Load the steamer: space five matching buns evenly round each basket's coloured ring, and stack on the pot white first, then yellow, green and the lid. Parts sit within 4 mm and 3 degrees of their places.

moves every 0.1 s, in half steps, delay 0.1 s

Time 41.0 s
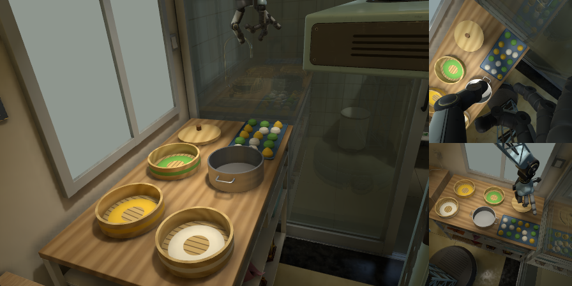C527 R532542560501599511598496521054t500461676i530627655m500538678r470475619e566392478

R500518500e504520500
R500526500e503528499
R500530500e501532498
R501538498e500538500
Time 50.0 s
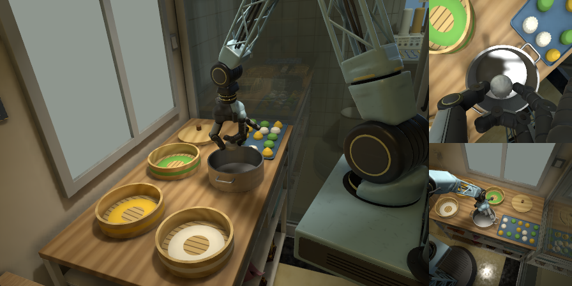C527 R503627497500599512594497533045t500467676i530629653m500536679r470475619e558469440

R450500395e488490462
R452500397499494502500e487490461
R451500395499494502500e482492461
R449500394500494500500e483494464
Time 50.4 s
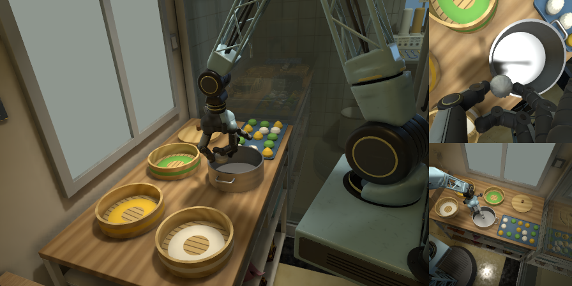C527 R493627475499599512593497536045t500467676i530629653m500536679r470475619e554467431

R452500397498496499500e481496465
R450500397497494501500e480498467
R450500395497494501500e479500469
R450502395498494499500
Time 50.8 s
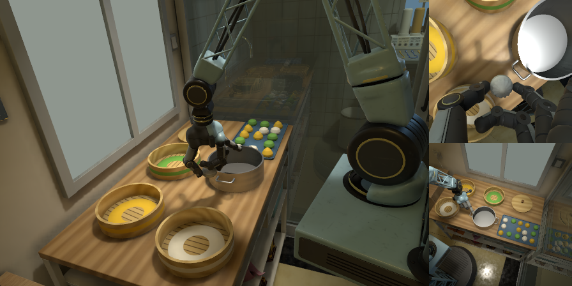C527 R483627454499599511592497540045t500467676i530629653m500536679r470475619e550466423

R452506397498496499500
R452512397500494500500
R453520398499494502500
R455530404499494502500
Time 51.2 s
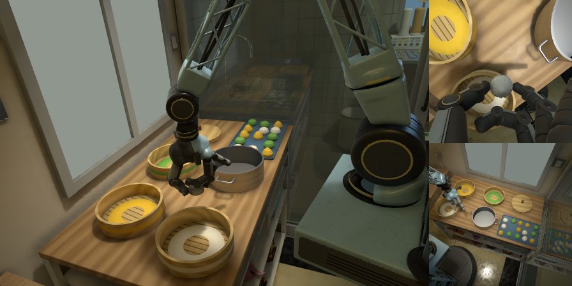C527 R473628433499599512590496543045t500467676i530629653m500536679r470475619e544467416

R466542430
R479546458498496499500e447522485
R492536483e463516486
R498520495e482508487
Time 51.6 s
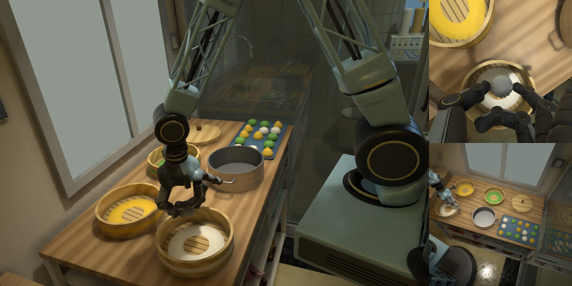C527 R467636420499599511589496546045t500467676i530629653m500536679r470475619e533471412

R500508500e494502495
hold
hold
hold
R500520504t500497500
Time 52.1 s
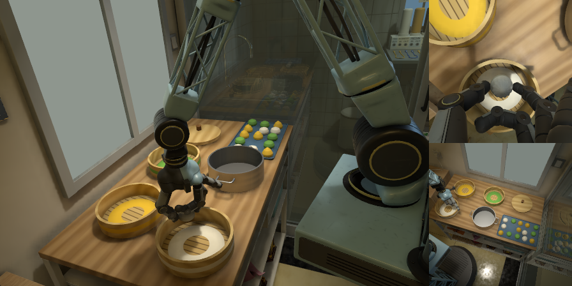C527 R467638420499599511589496546045t500467676i530629653m500536679r470475619e530472410

R498542510t500496500e460520487
R498564510t500495500e441530476
R498566505e438534468
R501554503t500500499e450530475
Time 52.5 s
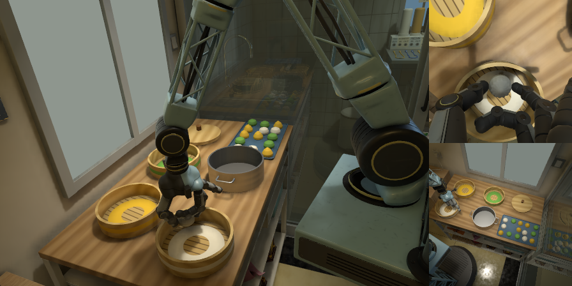C527 R466646421499599510589496546047t500463676i530629653m500533679r470475619e523476408

R499534502t500504500e467520481
R500518500e481510485
R500510500e489506486
Re495502491
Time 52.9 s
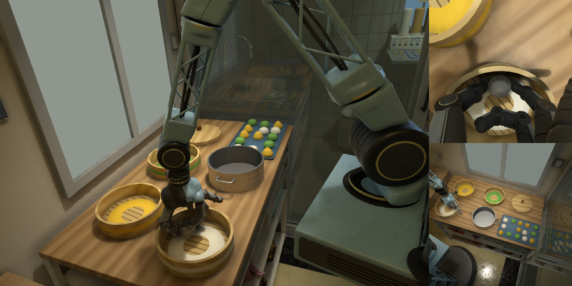C527 R466654422499599510589496546046t500463676i530629653m500532679r470475619e515480404

hold
hold
Rt500505499
Rt500506499
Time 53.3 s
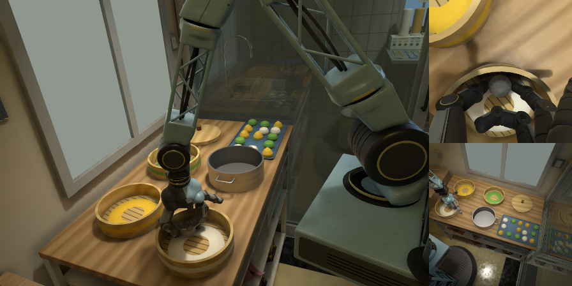C527 R466654422498599511589496546046t500463676i530629653m500533679r470475619e515481403

Rt500504499m500505500
hold
Rt500501500m500505500
Rt500498500m500503500
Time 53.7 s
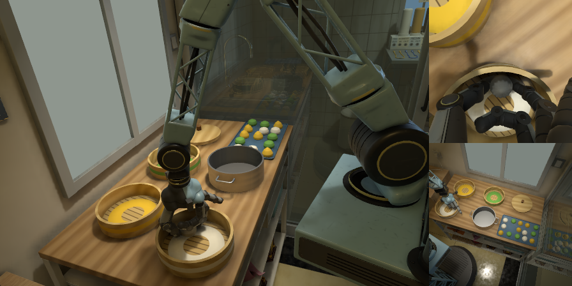C527 R466654422498599511589496546048t500466676i530629653m500537679r470475619e515481403

Rt500497501m500501500
Rt500496501m500499500
Rt500497500m500499499
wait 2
Rt500499500
hold
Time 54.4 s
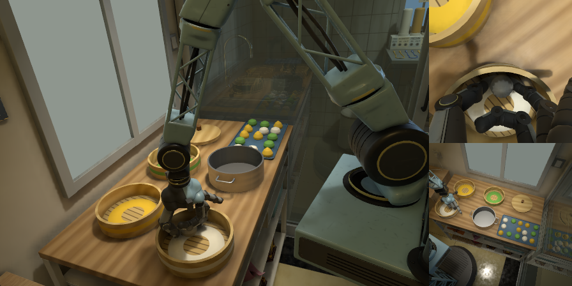C527 R466654422498599511589496546053t500462676i530629653m500538678r470475619e515481403

hold
R498500499
hold
R498500499e499500488
R498500499e498500484
Re499500488
hold
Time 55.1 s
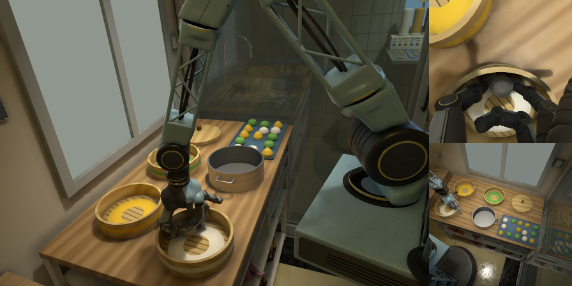C527 R466654422498599511589496546053t500462676i530629653m500538678r470475619e514481402

R503500503
R507500503
hold
hold
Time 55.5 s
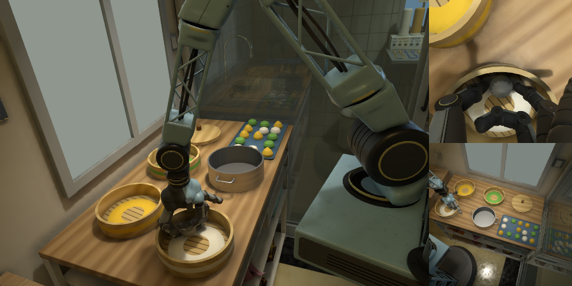C527 R466655422499599511589496546053t500462676i530629653m500538678r470475619e514481401

hold
R500476500
R501448503
R507416514501496503500
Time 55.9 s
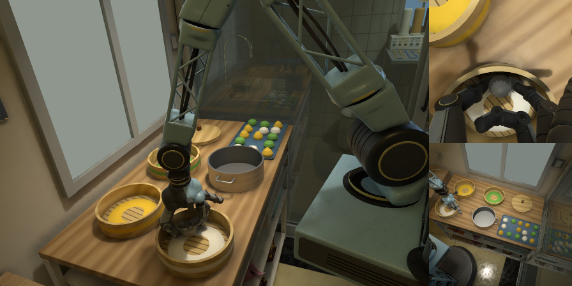C527 R467653422499599511589496546053t500462676i530629653m500538678r470475619e515480401

R516406529500492500500
R529420559500486500500
R541448586500482500500
R549476603501478498500
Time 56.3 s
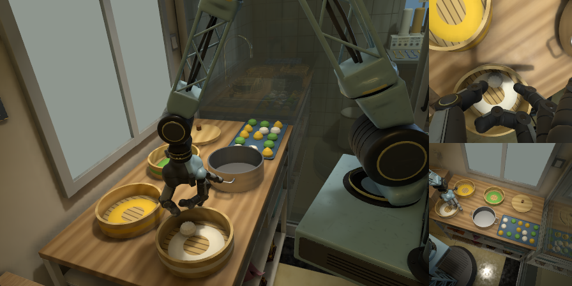C527 R470636428497599511586497550053t500462676i530629653m500538678r470475619e532470403

R552488604501478498500
R554496605501478498500e523496537
R553498607500478500500e512498527
R552500609500478500500e504502526
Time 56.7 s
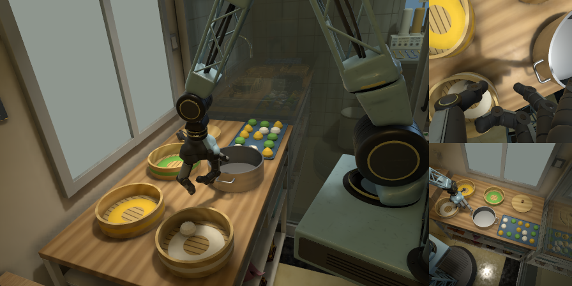C527 R480633448496599510577497563053t500462676i530629653m500538678r470475619e540468413

R553500611501478498500e502504529
R553500611503478499500e501506531
R554500610503476499500e501508533
R555500608503476499500e497510536
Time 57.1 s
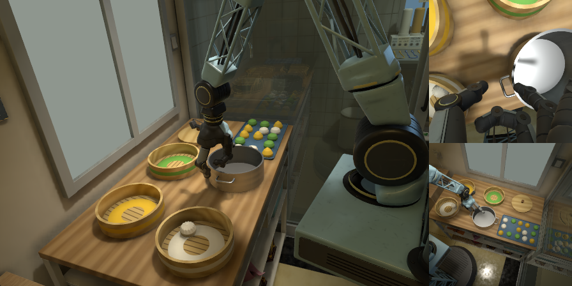C527 R490633471494599509567497574053t500462676i530629653m500538678r470475619e541469419

R555500608500478500500e494512539
R552500604500478500500
R549500601503478499500
R551500602503478499500
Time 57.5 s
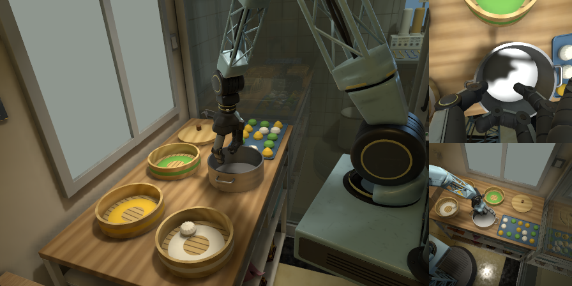C527 R501633492492599508554498584053t500462676i530629653m500538678r470475619e541471428

R551500606502478501500
R553500607500478500500
R553502607500478500500
R553500607502478501500
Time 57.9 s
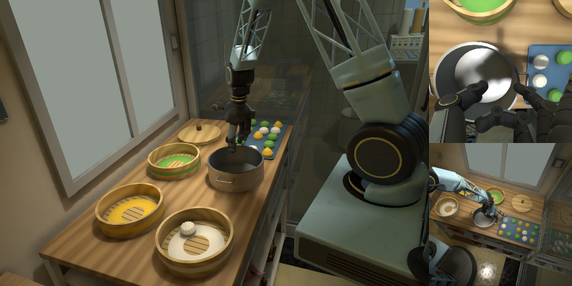C527 R511633513491599507540497592053t500462676i530629653m500538678r470475619e546474442

R554500609502478501500
R554500609501478498500
R552500609501478498500
R553500607502478501500
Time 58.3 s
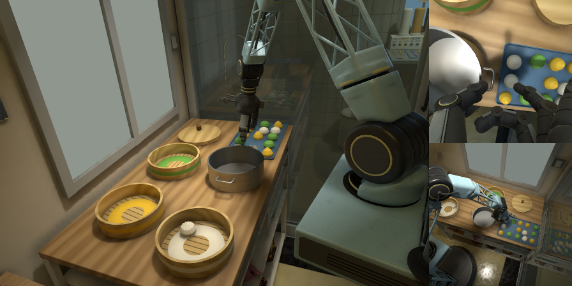C527 R522633536491599505525497597053t500462676i530629653m500538678r470475619e551480456

R555498608502480501500
R555500608502478501500
R551502608500478500500
R553506607500478500500
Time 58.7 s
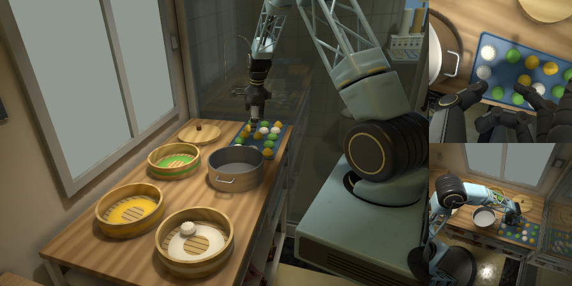C527 R532633557490599504509497600053t500462676i530629653m500538678r470475619e557487470

R553510607502478501500
R549520601502478501500
R545530595502480501500
R534540570502484501500
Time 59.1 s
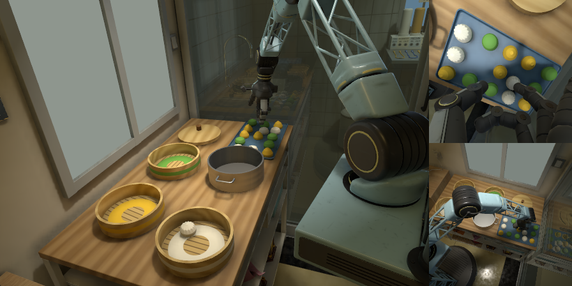C527 R543635579489599502493497600053t500462676i530629653m500538678r470475619e564499485

R519542541502488501500
R506528516
R501512503503498499500
hold
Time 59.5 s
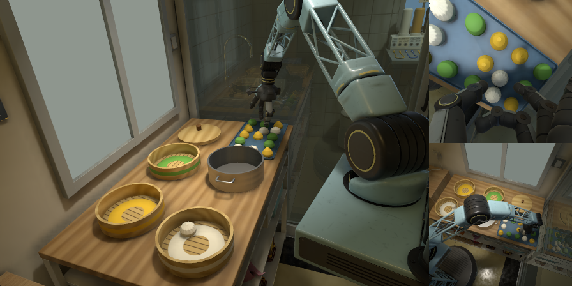C527 R548643589489599501484498599053t500462676i530629653m500538678r470475619e568509494

hold
hold
R500516500
R500534500
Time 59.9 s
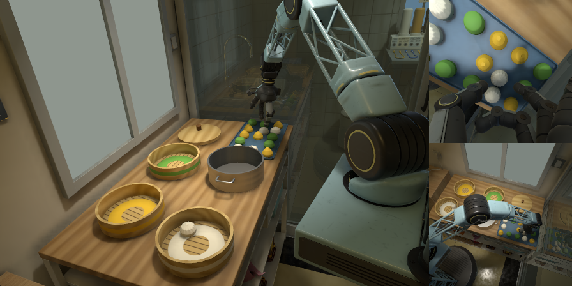C527 R548643589489599502484496599053t500462676i530629653m500538678r470475619e567508494

R498552499
R498554499
R501544498
R501532498
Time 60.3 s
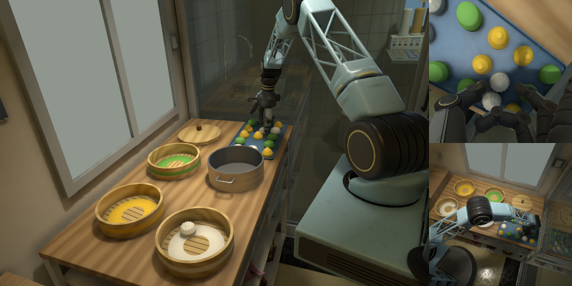C527 R548651589489599502484497599053t500462676i530629653m500538678r470475619e567513497

R500520500
R500512500
hold
hold
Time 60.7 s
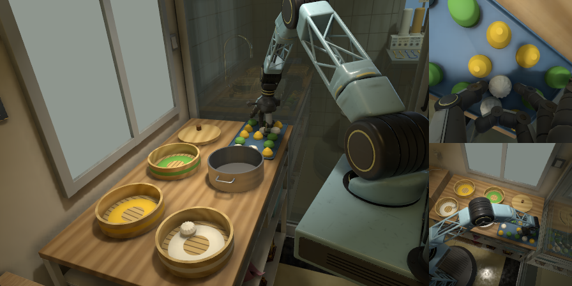C527 R548656589489599502484497599053t500462676i530629653m500538678r470475619e567515498

Rt500499500
R500500500t500498499
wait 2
Rt500499500
Rt500501501
hold
Rt500506500m500495500
Rt500509500
Rt500509500
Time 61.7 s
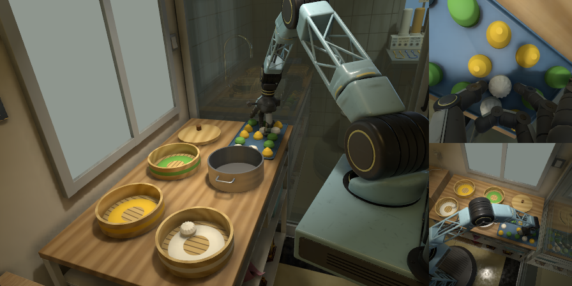C527 R548656589489599502484497599053t500461676i530629653m500537678r470475619e567516498

Rt500509499m500495500
Rm500495500
Rt500505499m500495500
Rt500502499
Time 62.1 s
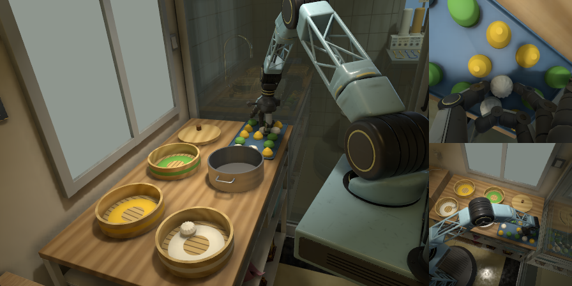C527 R548656589489599502484497599045t500468676i530629653m500536679r470475619e567515498

Rt500500499
Rt500498499
Rt500497499
hold
hold
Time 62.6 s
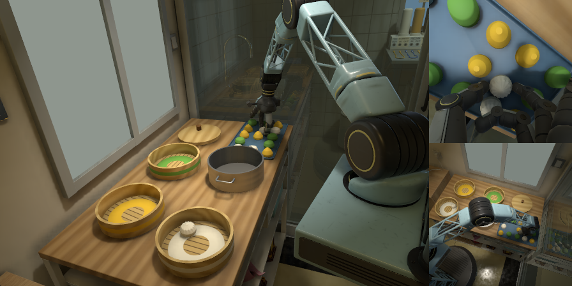C527 R548656589489599502484496599046t500464675i530629653m500534679r470475619e567515498

Rt500502501
R501496498t500504501m500497500
R501478498t500506501
R499454497t500507501m500496500
R493422486t500507500
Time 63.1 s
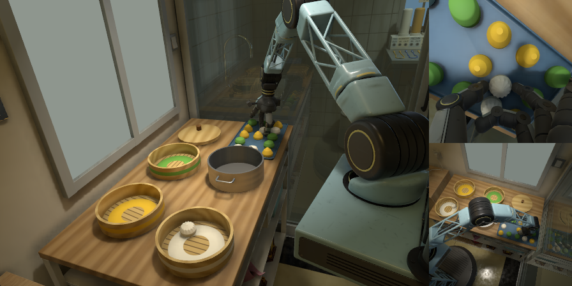C527 R548655589489599502484497599046t500465677i530629653m500534679r470475619e567515498

R485406469t500506499
R473406447
R463422426
R453442413
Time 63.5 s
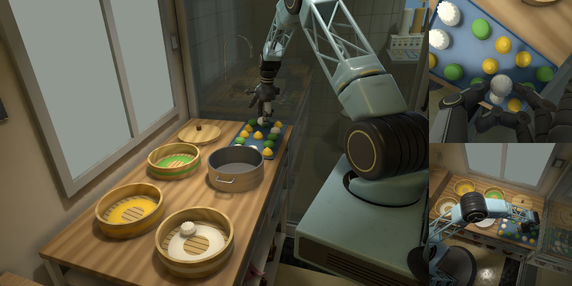C527 R545638583489599502484496599045t500467677i530629653m500535680r470475619e566502489

R453458405
R451470399
R449478398
R447486398
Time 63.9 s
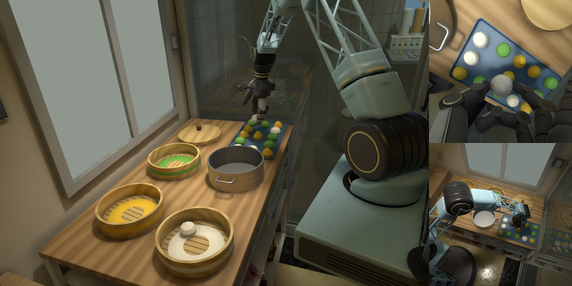C527 R536629565489599503484496599045t500467677i530629653m500535680r470475619e563489474

R448492396
R450496397
R450498397
R448500396
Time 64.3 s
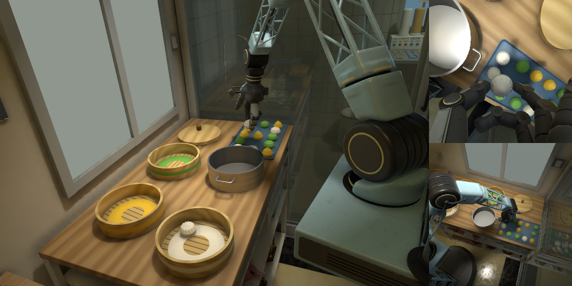C527 R526627544489599503484496599045t500467677i530629653m500535680r470475619e559480461

R448500396
R448498396
R450498397
R450500397
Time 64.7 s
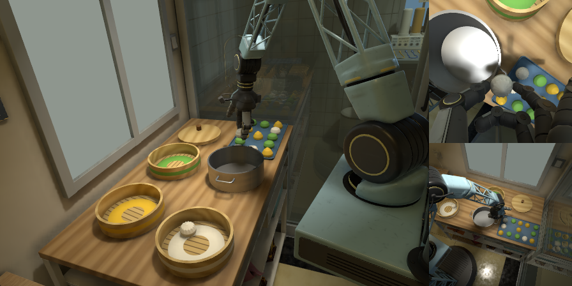C527 R515627522489599502484496599045t500467677i530629653m500535680r470475619e556474449

R450500397
R448498396
R448498396
R448500396
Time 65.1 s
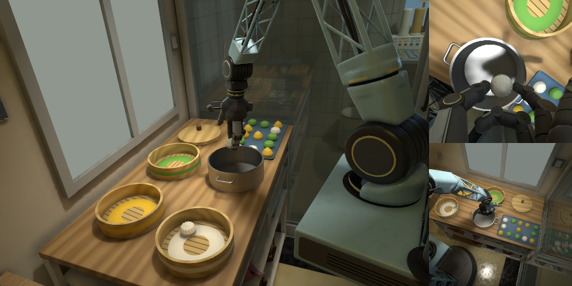C527 R505627501489599502484496599045t500467677i530629653m500535680r470475619e554470438

R450500397
R448500396
R448500396
R447500398499500502500
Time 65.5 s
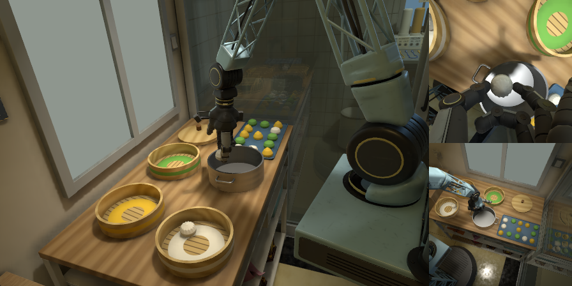C527 R495627480490599502484496599045t500467677i530629653m500535680r470475619e551467427

R450498397
R451498395
R449500394
R448500396
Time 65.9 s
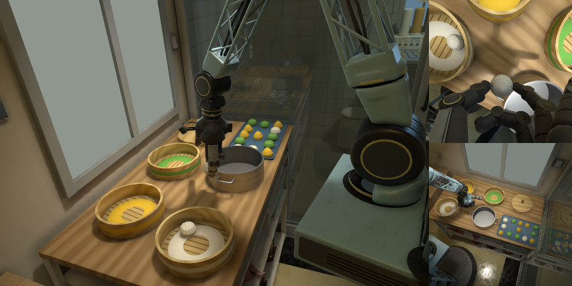C527 R485627459489599503485496599045t500467677i530629653m500535680r470475619e549465418

R447500398
R450500397
R448502396
R450506397
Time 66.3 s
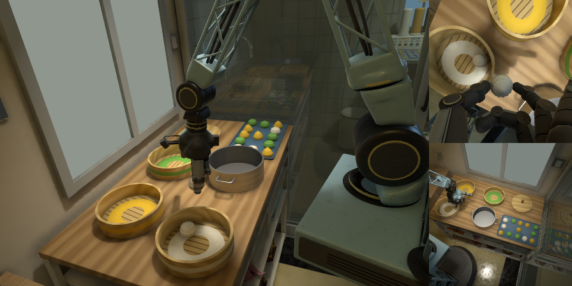C527 R474627438489599503485496599045t500467677i530629653m500535680r470475619e545465409

R450514397
R451526399497498501500
R455536405
R467546433
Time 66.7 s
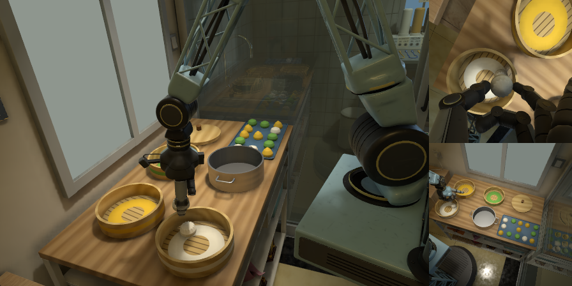C527 R464630417489599502484496599045t500467677i530629653m500535680r470475619e538467401

R481548459
R492538483
R497520497
R500506500
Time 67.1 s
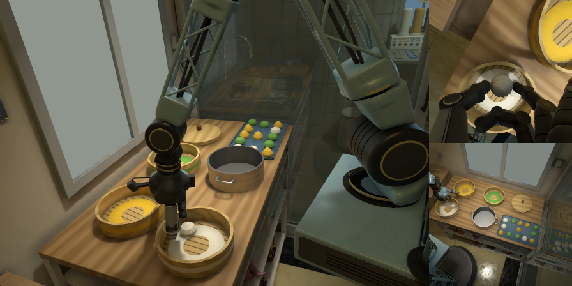C527 R459639407489599502484496599045t500467677i530629653m500535680r470475619e528472397

hold
R502500501
hold
hold
hold
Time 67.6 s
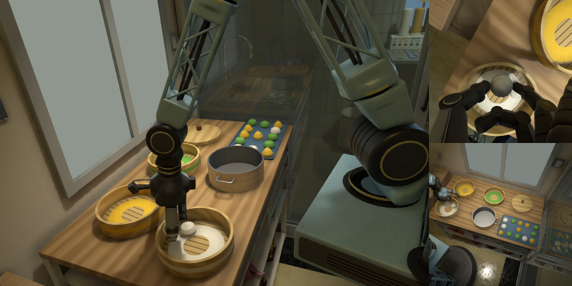C527 R459639407489599502484497599045t500467677i530629653m500535680r470475619e527472398

R501520498t500497498
R500540496
R500558496t500497498
R500560496t500498498
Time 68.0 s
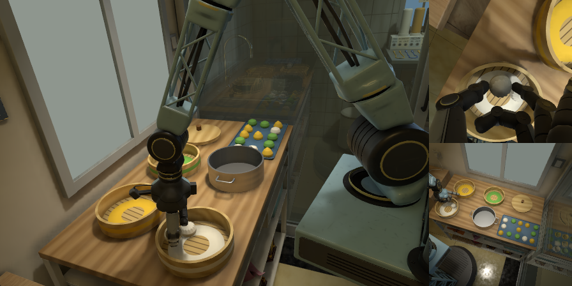C527 R459645406489599502484497599046t500464676i530629653m500533680r470475619e524474398

R501550498t500501498
R500534500t500504500
R500518500
R502510501
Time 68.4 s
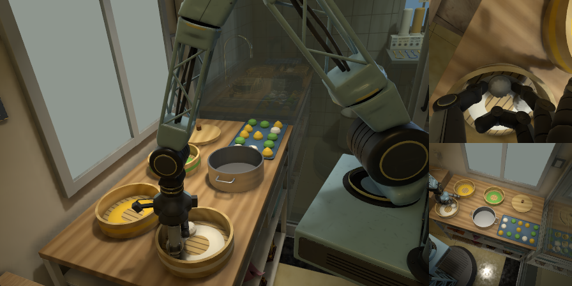C527 R459654406489599502484497599046t500463675i530629653m500532680r470475619e515480398

hold
hold
Rt500503501
R500502500t500505501
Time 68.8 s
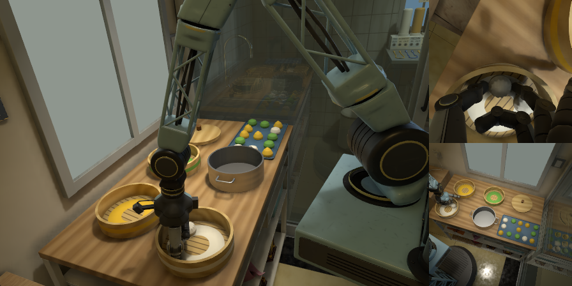C527 R459655406489599502484497599046t500464676i530629653m500532680r470475619e514481399

hold
Rt500504500m500505500
Rt500503499m500505500
Rt500502498m500505500
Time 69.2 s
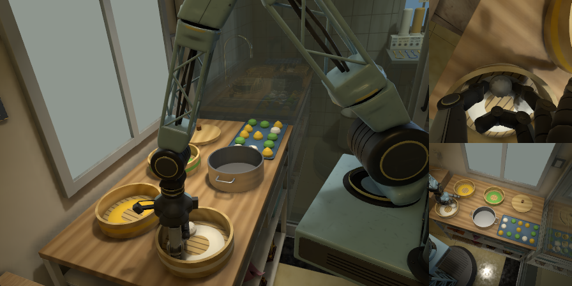C527 R459655406489599502484497599047t500465677i530629653m500535680r470475619e514481399

Rt500499498m500504500
Rt500497498m500501500
Rt500496500m500499500
Rm500499499
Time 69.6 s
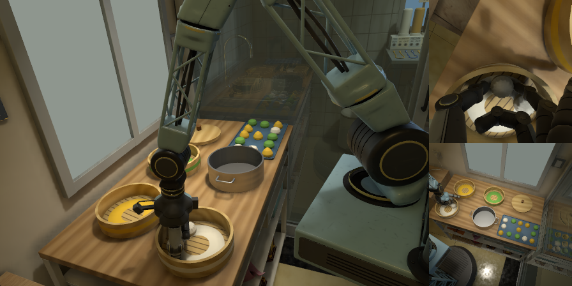C527 R459655406489599502484497599051t500465675i530629653m500539680r470475619e514481399

Rt500498501
Rt500498501
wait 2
R500476500
R502450501
